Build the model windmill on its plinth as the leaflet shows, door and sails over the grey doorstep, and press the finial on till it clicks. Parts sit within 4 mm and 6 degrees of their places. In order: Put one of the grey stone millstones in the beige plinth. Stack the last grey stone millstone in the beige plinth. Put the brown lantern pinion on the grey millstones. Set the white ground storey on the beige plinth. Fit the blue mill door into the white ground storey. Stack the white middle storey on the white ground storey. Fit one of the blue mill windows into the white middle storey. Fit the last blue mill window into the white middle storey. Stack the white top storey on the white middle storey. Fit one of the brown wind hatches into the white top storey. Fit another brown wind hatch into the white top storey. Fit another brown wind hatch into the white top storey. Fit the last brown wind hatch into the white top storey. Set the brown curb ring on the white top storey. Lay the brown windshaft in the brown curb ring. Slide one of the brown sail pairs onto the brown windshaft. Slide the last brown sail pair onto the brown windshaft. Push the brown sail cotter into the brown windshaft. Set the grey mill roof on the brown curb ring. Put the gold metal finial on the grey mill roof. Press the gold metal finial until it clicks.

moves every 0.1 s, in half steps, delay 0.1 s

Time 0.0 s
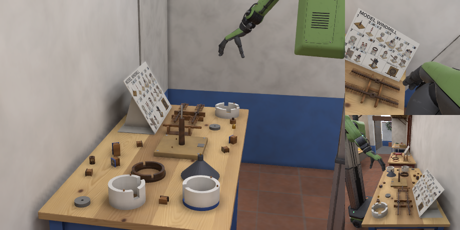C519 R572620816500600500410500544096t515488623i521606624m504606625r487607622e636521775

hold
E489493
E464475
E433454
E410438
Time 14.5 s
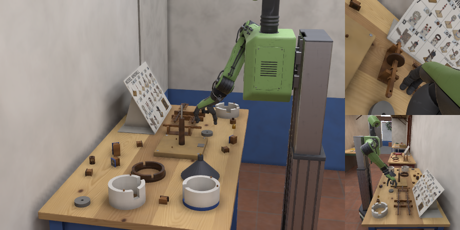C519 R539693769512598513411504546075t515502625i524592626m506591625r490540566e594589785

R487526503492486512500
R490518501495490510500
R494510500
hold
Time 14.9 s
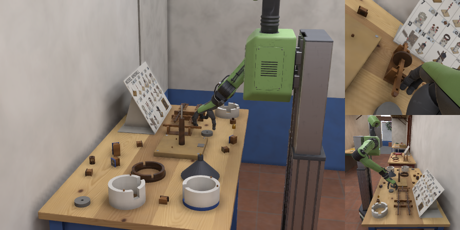C519 R537699770503600506407501537075t515502625i524592626m506591625r490540566e610601780

hold
hold
hold
R503500500497504500500
R506500500496510498500
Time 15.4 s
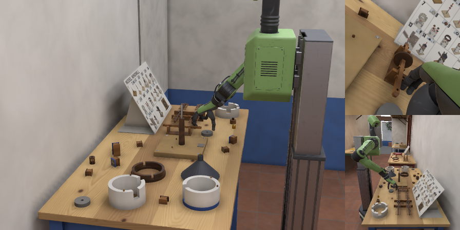C519 R537699770502600506407500536075t515502625i524592626m506591625r490540566e611602780

R510498502495518497500
R511496501492524497500
R513496499492526497500
R511496501493526498500
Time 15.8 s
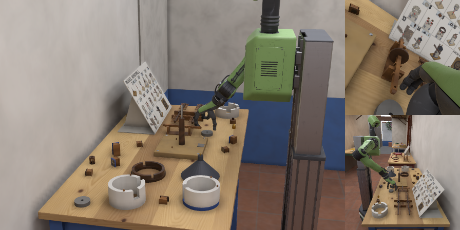C519 R539699771504600501412503547075t515502625i524592626m506591625r490540566e607598782

R510498499493524498500
R510498499493520498500
R506498500496516498500
R502498499497512500500
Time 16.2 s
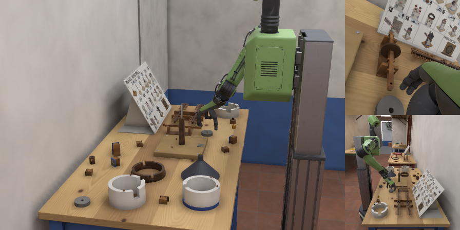C519 R541699771505600495422507562075t515502625i524592626m506591625r490540566e599593784

R502498499
hold
hold
hold
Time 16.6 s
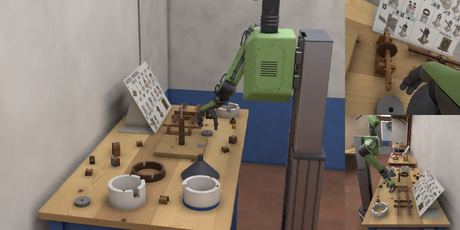C519 R542698770504600493425508566075t515502625i524592626m506591625r490540566e597591784

R499502498500498503500
R500506497498498507500
R500510497499498508500
R498514494502498511500
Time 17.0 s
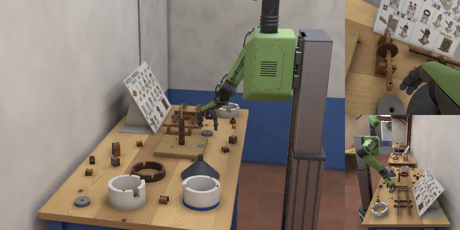C519 R541699770502600493424507565075t515502625i524592626m506591625r490540566e602594783

R496520493502496511500
R496526493502496509500
R497522497500498506500
R496516498498498504500
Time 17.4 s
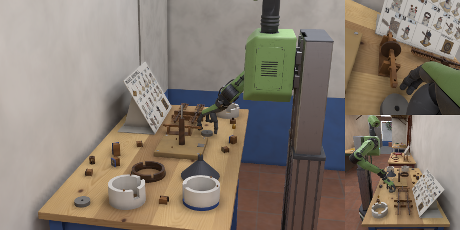C519 R541703769496600494423501563075t515502625i524592626m506591625r490540566e618609775

hold
hold
hold
R500500500t500502500i500497500m500496500
Rt500503500i500496500m500495500
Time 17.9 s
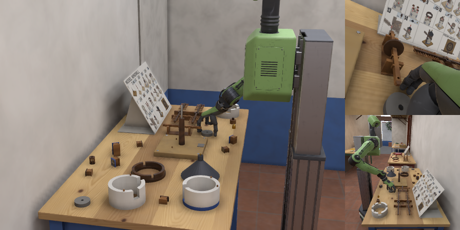C519 R541705769494600493422500562075t515502625i524592626m506591625r490540566e621613773

Rm500495500
Rt500503500i500496500m500495500
Rt500503500i500496500m500495500
Ri500496500m500495500
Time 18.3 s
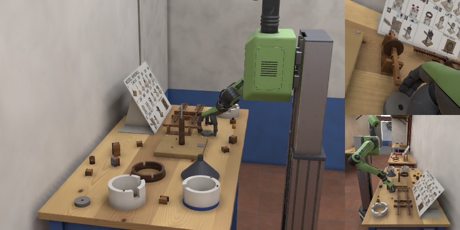C519 R541705769494600493422500563066t515505625i524587626m506585625r490540566e621613773

Rt500503500i500496500m500495500
Rt500503500i500496500m500495500
Rt500503500i500496500m500495500
Rt500503500i500495500m501500500
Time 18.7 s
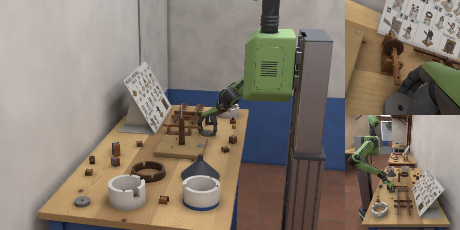C519 R541705769494600493422500563057t515508625i524582626m506579625r490540566e621613773

Rt500503500i500495500m500501500
Rt500504500i500495500m500502500
Ri500494500
Ri500498499m500498499r500500499
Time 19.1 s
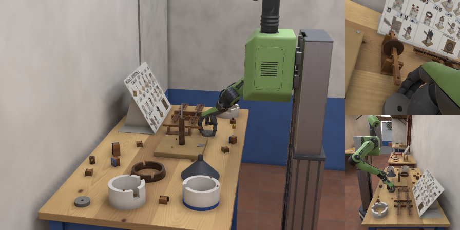C519 R541705769494600493422500562052t515511625i524577626m506579625r490540566e621613773

Rt501510499i499495499m500494499r500500497
Rt501517498i499492498m500491498
Rt501517498r500500497
Rt501518497i499489498m500491498r500500497
Rr500500497
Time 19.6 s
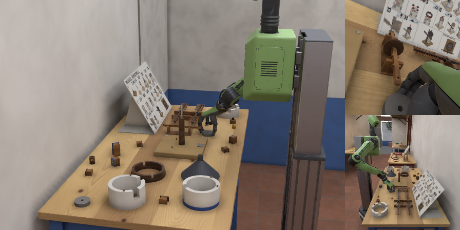C519 R541705769494600493422500563049t515513625i524576625m506577625r490540563e621613773

Rr500500497
Rr500500497
hold
R500490500r500501497e502492499
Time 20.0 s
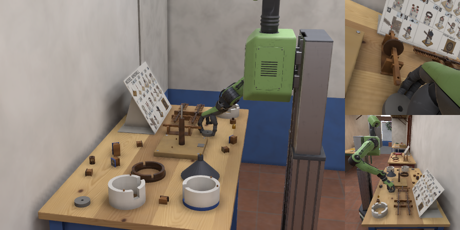C519 R541705769494600493422500563048t515513624i524576625m506576625r490540560e621613773

R500476500e502478499
R499466498e502468499
R499470498r500501499e500472500
R500484500e502486499
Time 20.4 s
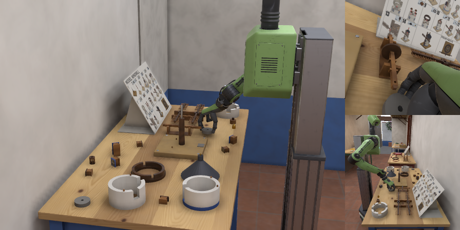C519 R541701769494600493422500563048t515513624i524576625m506576625r490541557e621609773

hold
R500500500500500500500
hold
hold
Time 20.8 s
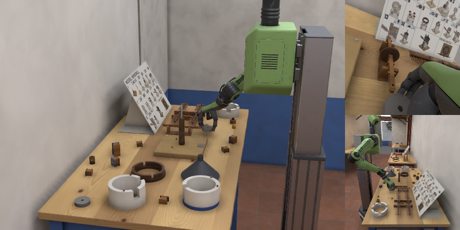C519 R541699769494600493422500563048t515512624i524576625m506576625r490542556e621608772

R503484497503498495500
R503468492506494489500
R499448480514490485500
R495432467520490483500
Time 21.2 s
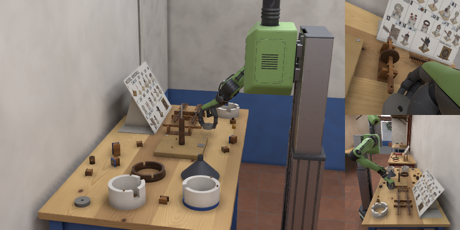C519 R541694768499600497420501560048t515512624i524576625m506576625r490542556e617602776

R497424463522496486500
R500422463522500489500e382418532
R495430470517506498500e374422523
R482440479511514509500e383436509
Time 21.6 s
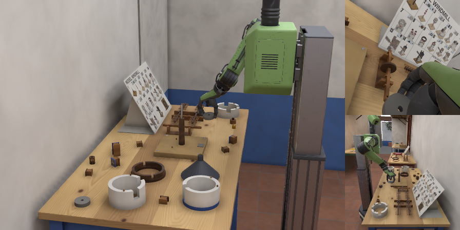C519 R541678761507599513419499558048t515512624i524576625m506576625r490542556e598585784

R474462483499514514500
R471484482486508515500
R476498484482504513500
R481502490487502509500
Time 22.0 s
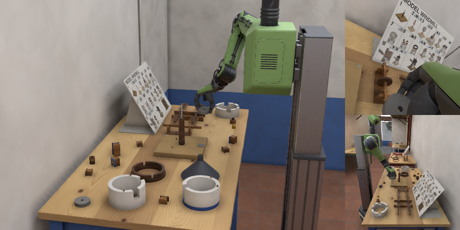C519 R535672757498600509424493565048t515512624i524576625m506576625r490542556e583577785

R486502493491500505500
hold
hold
hold
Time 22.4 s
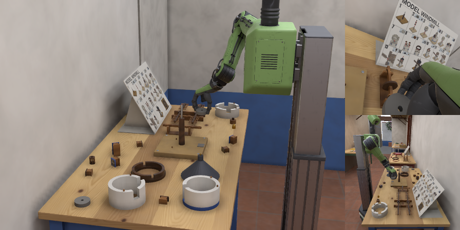C519 R532672756495600503425495566048t515512624i524576625m506576625r490542556e584577785

hold
hold
R499504498e498506501
R500516500e500518500
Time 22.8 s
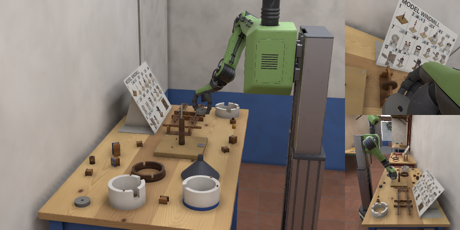C519 R533672756495600503425495566048t515512624i524576625m506576625r490542556e585577785

R500528500e500528500
R500528500e497528500
Re497514500
hold
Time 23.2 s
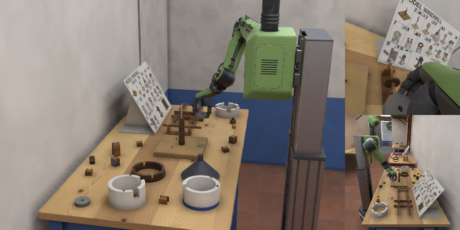C519 R533677756495600503425494566048t515512624i524576625m506576625r490542556e584582785

hold
R502500499
hold
R499500498
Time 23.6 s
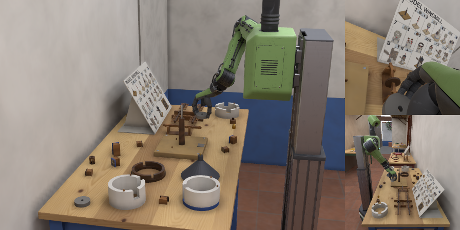C519 R533677756495600503425495566048t515512624i524576625m506576625r490542556e585582785

R489490488500494500500
R476478476501486502500
R455466476505478503500
R438458480510472505500
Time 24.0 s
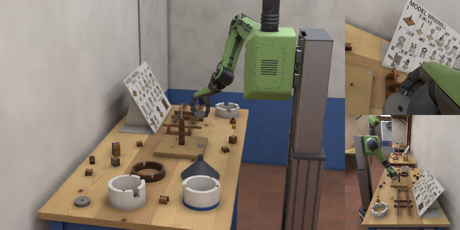C519 R529674753494600503420494560048t515512624i524576625m506576625r490542556e580579784

R431454478511468506500
R429450474510466505500
R434448470510466505500
R440446468510466505500
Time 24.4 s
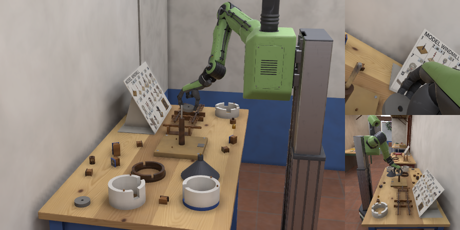C519 R514664748489599509409487539048t515512624i524576625m506576625r490542556e564566780

R447446464507464505500
R454448463505464503500
R464452459504464502500
R473456457503464497500
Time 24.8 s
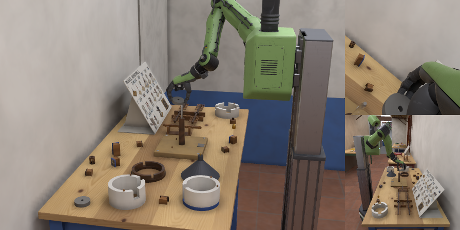C519 R504653740485598511402483513048t515512624i524576625m506576625r490542556e556553772

R483462456502466496500
R494468457499466493500
R504480456496466493500
R510484460495466491500
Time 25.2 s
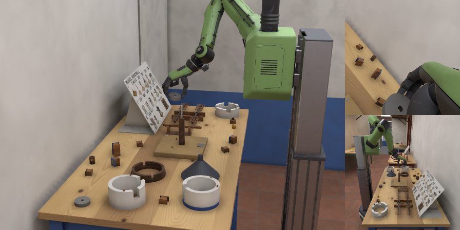C519 R501646730487599508402488487048t515512624i524576625m506576625r490542556e555542767

R509490468496466490500
R506492476496466490500
R504500486496466490500
R505504493496466490500
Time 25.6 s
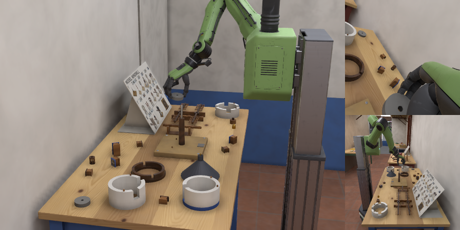C519 R503644723492600503407494463048t515512624i524576625m506576625r490542556e558539766

R508512501494466490500
R511516504494468490500
R514522509492470491500
R515522511492472491500
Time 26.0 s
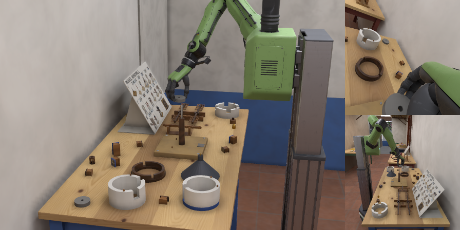C519 R505647724500600498419499441048t515512624i524576625m506576625r490542556e560542768

R512520511495480494500
R508516509496486495500
R505508503497492497500
R501502502
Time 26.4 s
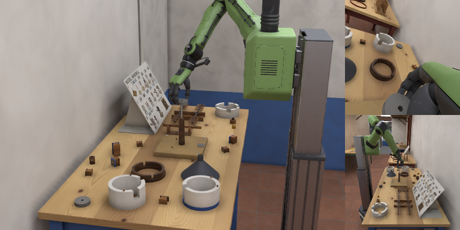C519 R508651726505600494428499430048t515512624i524576625m506576625r490542556e560547771

hold
hold
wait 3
R500498497
hold
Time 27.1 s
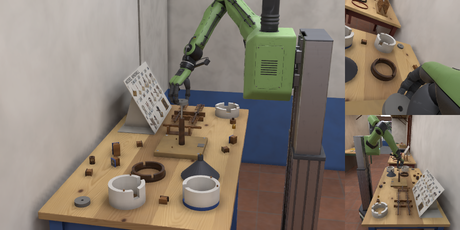C519 R508651726505600494429500430048t515512624i524576625m506576625r490542556e560547771

hold
hold
R500504500500504500500
R500508500500510500500
hold
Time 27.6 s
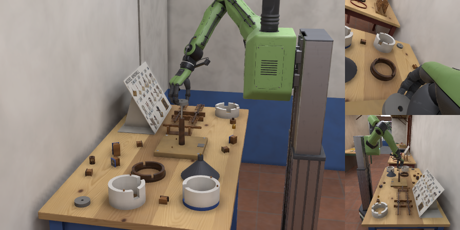C519 R508652726505600494427500431048t515512624i524576625m506576625r490542556e560547771

hold
R500502500501506502500
R500506500501510502500
R500506500500512500500
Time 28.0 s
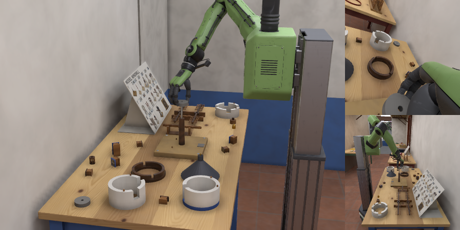C519 R508652726504600494424499435048t515512624i524576625m506576625r490542556e560548772

R499506498499512498500
R499506498500514500500
R500506500500514500500i499490499m500491497r500501499
R500502500500510500500
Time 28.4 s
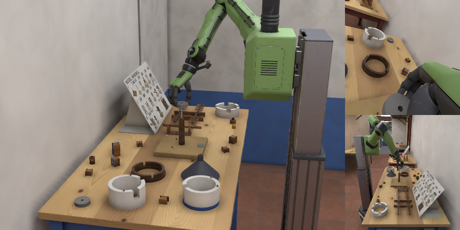C519 R508654726504600494418499443048t515512624i524576625m506576625r490542556e560549772

hold
hold
R500500500
R500510500e499508498
R500526500e497526497
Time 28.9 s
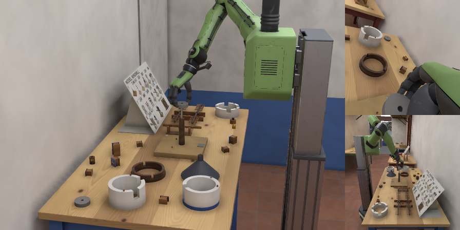C519 R508654726503600494416499446048t515512624i524576625m506576624r490543555e561549773

R499542498e499538498
R499550498e497546500
R499550498e497546500
R499542498e499542498
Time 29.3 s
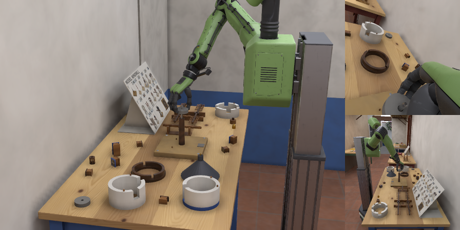C519 R508662726504600494416500446048t515513624i524576626m506576624r490543555e561557773

R499528498e499528498
hold
hold
hold
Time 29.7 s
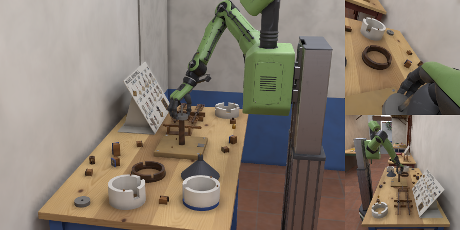C519 R508668726503600494416500446048t515512624i524575625m506576624r490543555e560563772

hold
Rt501516499i499492499m500493499
R500502500t500507500i500497500m500497500
Rt500499500i500501500m500501500
Rt500498500i500502500m500502500
Rt500497500i500503500m500503500
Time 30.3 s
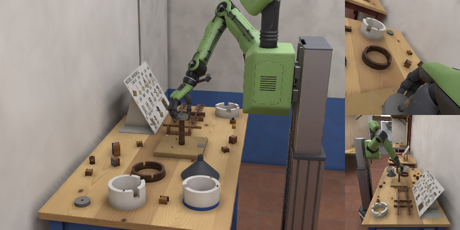C519 R508668726503600494416500446051t515511624i524577626m506577625r490543555e561563773

Rt500496500i500504500m500504500
Rt500491500i500512500m500511500r500498504
Rt500494500i500512500m500511501r500497506
Rr500497507
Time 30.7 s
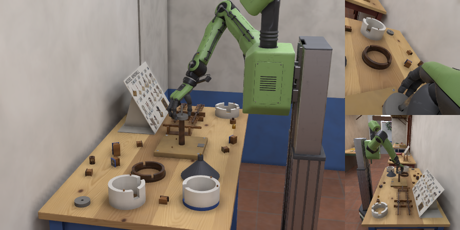C519 R508668726503600494416499446066t515504624i524585626m506585625r490542557e561564773

Rr500499506
Rm500501500r500500505
hold
hold
